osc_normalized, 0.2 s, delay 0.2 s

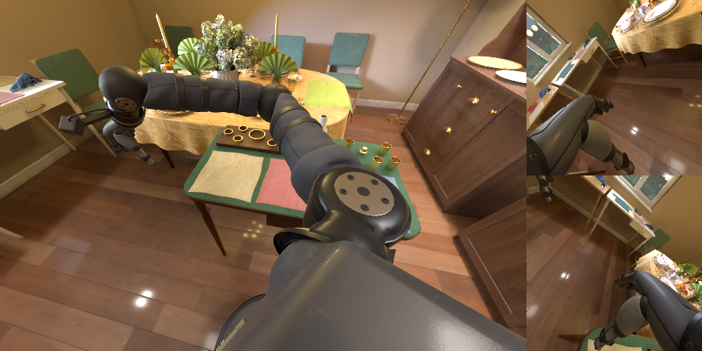R 599 -162 1023, 0 0 -100, 99 17 0, 96, tips 15 -12 123, 21 106 124, 4 106 125, -13 107 122, -28 104 102. L 641 158 1023, 0 0 -100, -97 26 0, 96, tips 15 12 123, 21 -106 124, 4 -106 125, -13 -107 122, -28 -104 102. Base. Head -55 48. Camera 95 -64 1352, 38 -55 -74, -82 -57 0

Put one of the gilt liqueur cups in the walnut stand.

[0.000, 0.000, 0.000, 0.000, 0.000, 0.000, -1.00, 0.000, 0.000, 0.000, 0.000, 0.000, 0.000, 0.000, 0.000, 0.000, 0.000, 0.000, 0.000, 0.000, 0.000, 0.000, 0.000, 0.000, 0.000, 0.000, 0.000, 0.000, -1.00, 0.000, 0.000, 0.000, 0.000, 0.000, 0.000, 0.000, 0.000, 0.000, 0.000, 0.000, 0.000, 0.000, 0.000, 0.000, 0.208, -0.011, -0.193, 0.000, 0.000]
